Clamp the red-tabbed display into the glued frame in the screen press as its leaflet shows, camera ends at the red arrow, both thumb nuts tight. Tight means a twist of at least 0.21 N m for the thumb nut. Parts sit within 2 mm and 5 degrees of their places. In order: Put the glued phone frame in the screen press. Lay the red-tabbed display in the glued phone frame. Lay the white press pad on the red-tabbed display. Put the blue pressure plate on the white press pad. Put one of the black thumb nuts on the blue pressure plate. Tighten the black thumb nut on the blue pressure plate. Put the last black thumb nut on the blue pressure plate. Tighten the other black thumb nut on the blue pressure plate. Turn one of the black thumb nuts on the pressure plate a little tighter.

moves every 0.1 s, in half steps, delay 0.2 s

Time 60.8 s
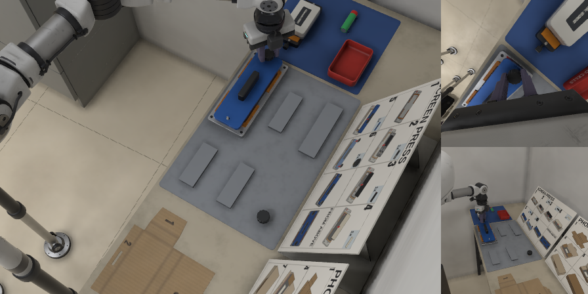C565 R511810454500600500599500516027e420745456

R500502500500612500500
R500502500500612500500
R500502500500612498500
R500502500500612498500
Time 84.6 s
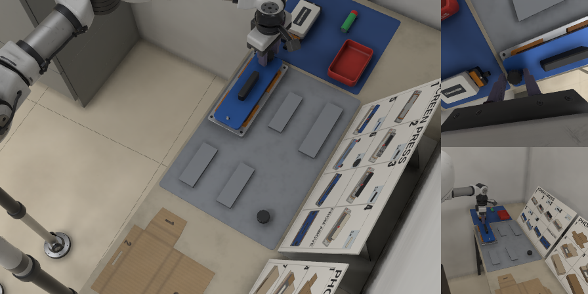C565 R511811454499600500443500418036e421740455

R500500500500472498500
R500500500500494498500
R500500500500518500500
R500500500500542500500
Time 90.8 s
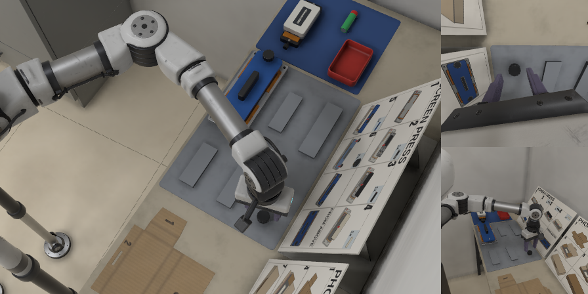C565 R504811353500600500405500532050e448743424

R500530500
R500522500
R500512500
R500506500
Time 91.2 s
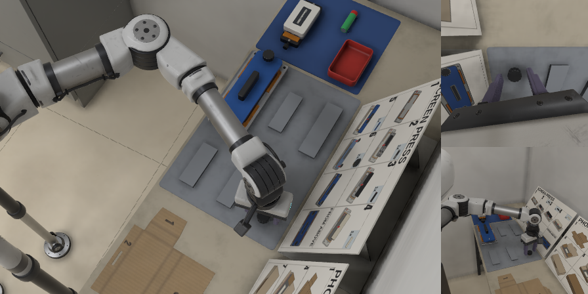C565 R504817353500600500406500533050e448746424

hold
hold
R500500500500500500470
hold
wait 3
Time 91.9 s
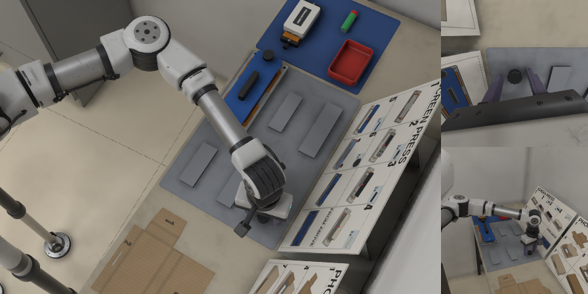C565 R504818353501600500406500533050e448747424

hold
hold
hold
hold
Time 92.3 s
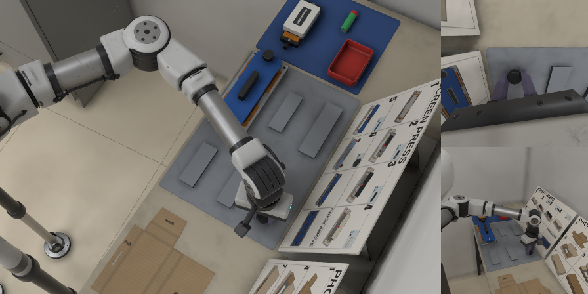C565 R504818353501600500406500533027e448747424

R500500500500500500490
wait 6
R500490500500498500500
R500480500
R500460500500494500500
R499444504500490502500
R494434517500482502500
R488436534500474500500
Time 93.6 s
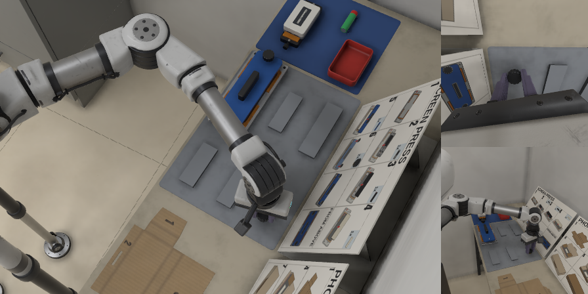C565 R504814353501600500405501531027e448745424

R482452551500468500500
R479472563500466500500
R478486571500466500500
R477492573500464502500
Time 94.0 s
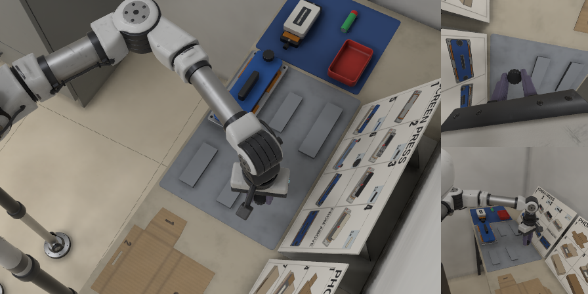C565 R501801360501600500401500513027e444738430

R477496573500464502500
R477500573500464500500
R477502575500464500500
R477500575500464500500
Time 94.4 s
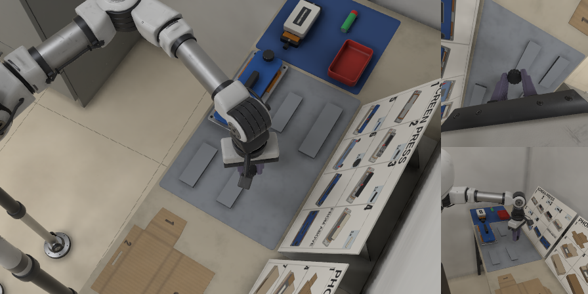C565 R496799377500600500401500483027e433736445

R475500574500466500500
R475500572502466500500e452504538
R477502573502464502500e453506534
R478504571500464502500
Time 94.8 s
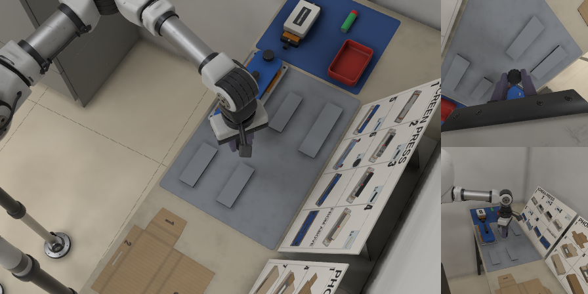C565 R491799393501600500409501458027e421736455

R478508569500466500500
R480512561500466500500
R486520544500470500500
R492528527500478500500
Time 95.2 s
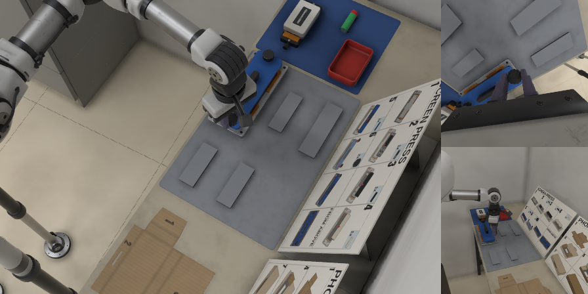C565 R487800407500600500421500438027e413736460

R497528512502486500500
R499522504502490500500
hold
hold
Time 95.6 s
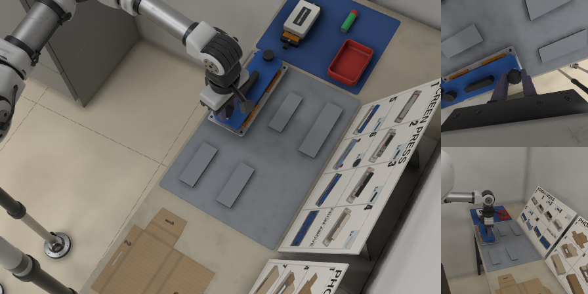C565 R485805413500600500433500425027e409738463

R500500500
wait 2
R500502500
R500506500
R502510500
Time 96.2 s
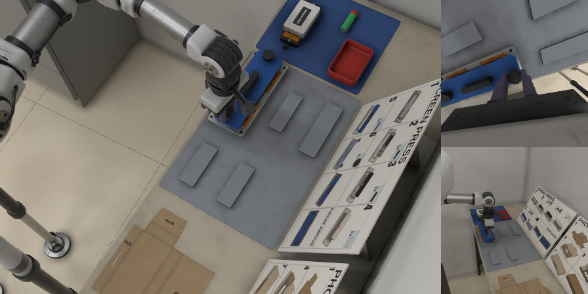C565 R485806413500600501435500424027e409739463

R502512500
R500512500
R500508500
R500504500
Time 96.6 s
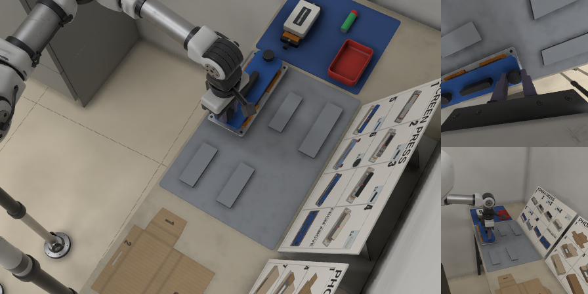C565 R485808413500600501435500424027e409740462

hold
hold
R500504500498518500500
R500504500498540500500
R500504500500572500500
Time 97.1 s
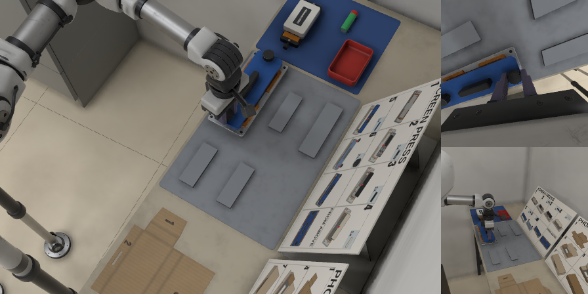C565 R485809413500600500434500425027e409740463

R500504500500598500500
R500504500500610500500
R500504500500614500500
R502504500500614500500
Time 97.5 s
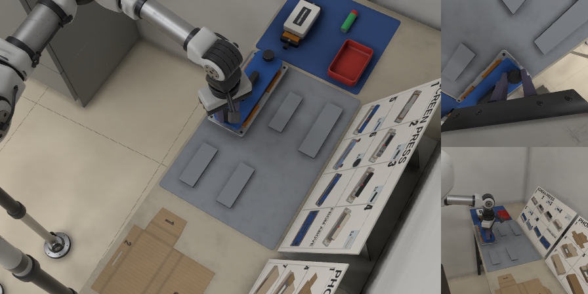C565 R485809413500600500407500463027e409740463

R502504500500614500500
R502504500500614500500
R502504500500614500500
R502504500500614500500
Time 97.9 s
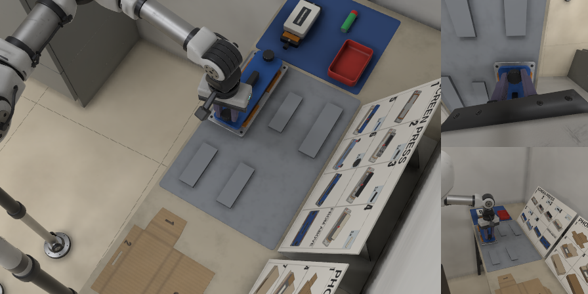C565 R485809413500600500410500544027e409740463

R502504500500614500500
R502504500500612500500
R502504500500608500500
R502504500500586500500
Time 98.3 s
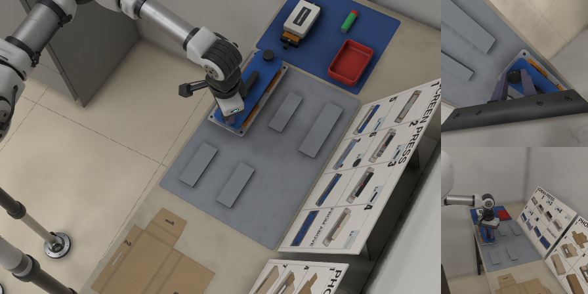C565 R485809413500600500483500599027e409740463

R502504500500558500514
R502504498500530500509
hold
hold
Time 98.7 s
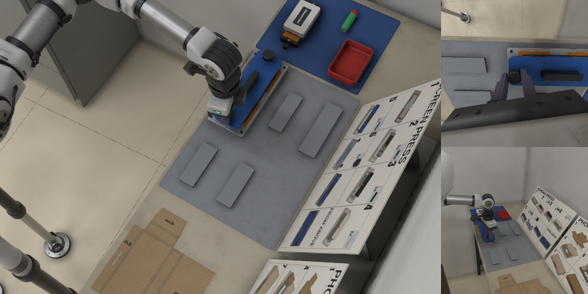C565 R485809413500600500537500593027e409740463

hold
hold
hold
hold
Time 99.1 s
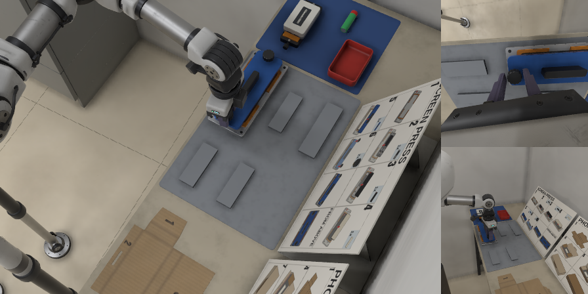C565 R485810413500600500538500592036e409740462

R500500502500460500500
R500500502500420500500e498504502
R500500500500400500500
R500500498500392500500
R500500500500388500500
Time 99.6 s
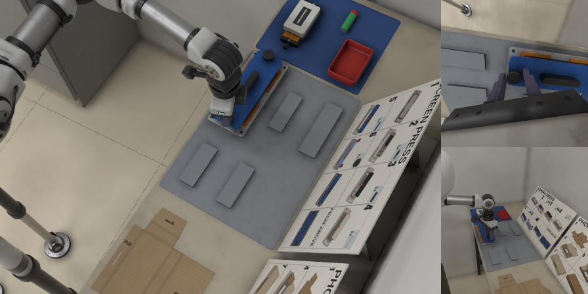C565 R485809413500600500510500599036e409740463

R500500500500388500500e498504502
R500500500500388500500
R500500500500388500500
R500498500500388500500
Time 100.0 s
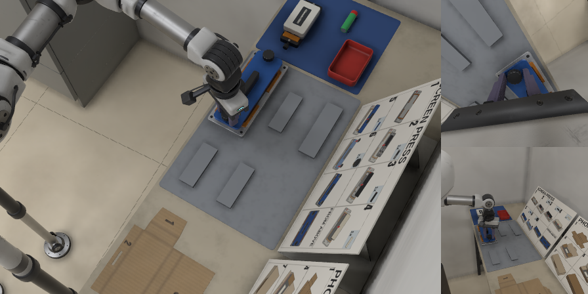C565 R485809413500600500435500576036e409740463

R500500500500388500500
R500500500500388500500e498504502
R500500500500388500500
R500500500500388500500
